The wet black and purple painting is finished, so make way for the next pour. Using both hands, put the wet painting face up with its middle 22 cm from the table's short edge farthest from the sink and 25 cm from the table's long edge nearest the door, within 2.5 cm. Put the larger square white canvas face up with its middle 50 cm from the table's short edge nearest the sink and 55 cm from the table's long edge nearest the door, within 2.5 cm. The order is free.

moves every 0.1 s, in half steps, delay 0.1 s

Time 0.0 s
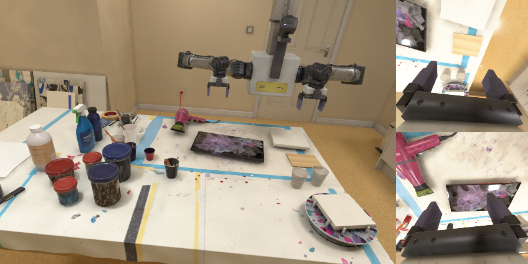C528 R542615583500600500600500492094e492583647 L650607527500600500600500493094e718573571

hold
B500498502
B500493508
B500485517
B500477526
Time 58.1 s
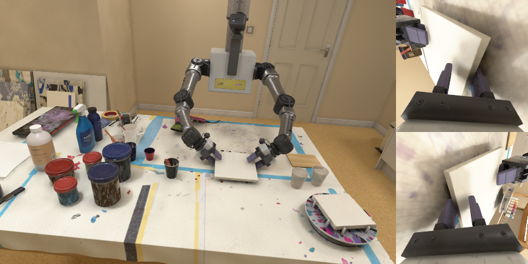C528 R542671502576564491564423494034e493627585 L581671496423564495564577495042e638622575

hold
hold
R497500500 L503500500
R490500500 L510498500
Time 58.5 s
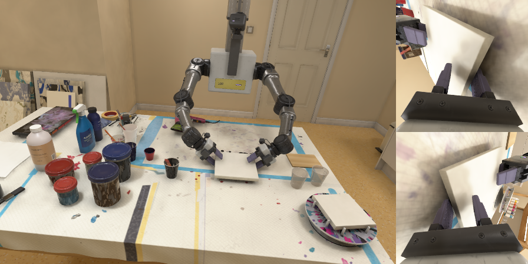C528 R542671502576564490564424495042e493627585 L582671496423564495564577495042e638622575

R480498500500500500503 L520498500500500500503
R474488503 L526488500
R474472505500500500516 L526474500500500500516
R481442505e452476504 L518442501e544462498
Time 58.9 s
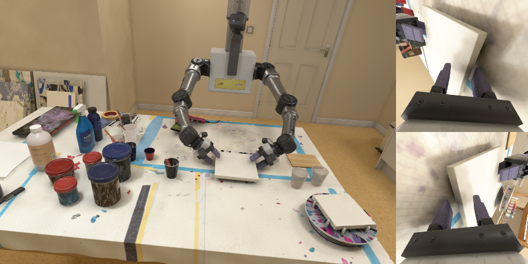C528 R538670502576565490564424495049e491627586 L586669496423564495564577495049e641622575

R490416503500500500518e453462501 L508416501500500500518e546446500
R497400502e462454500 L506398501e544440498
R498400504500500500513 L504400502500500500513
R498414504 L504414505
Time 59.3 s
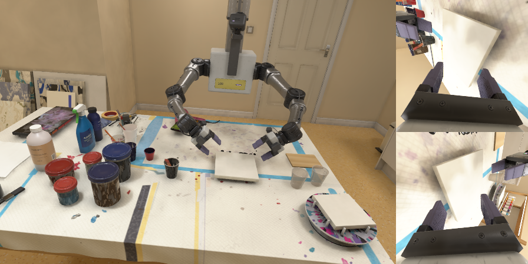C528 R536652503576565490564424495076e481620587 L588651496423564494564577495076e650612575

R497436502 L501436504
R501466502 L500466503
R501488502 L498488501
hold
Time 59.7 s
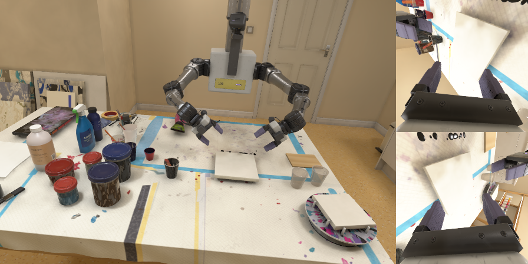C528 R536640503576565490565424495080e478614587 L588640497423564495564577495080e654605575

hold
hold
hold
hold
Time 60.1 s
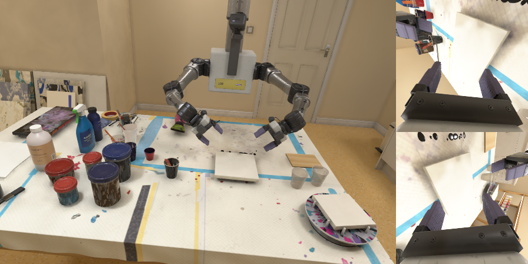C528 R535640503576565490564424495080e478614587 L588640497423564495564577495080e654605575

hold
hold
hold
hold
